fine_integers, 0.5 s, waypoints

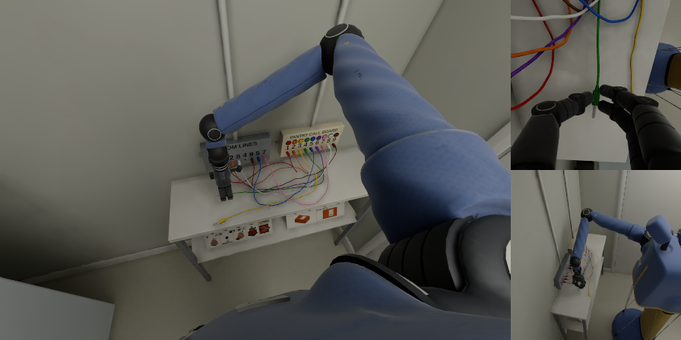R 649 -94 76, -1 1 -100, -99 11 1, 7, tips 0 -15 175, 15 15 177, -15 14 177. Base. Head -22 48. Camera 131 -34 800, 62 -25 -75, -37 -93 0
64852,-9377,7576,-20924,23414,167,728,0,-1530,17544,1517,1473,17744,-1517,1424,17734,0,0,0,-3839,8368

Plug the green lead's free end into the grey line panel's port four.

66474,-12347,12110,-13591,28114,752,0,0,184,16801,1517,31,17205,-1517,77,17186,19,7,4,-3837,8366
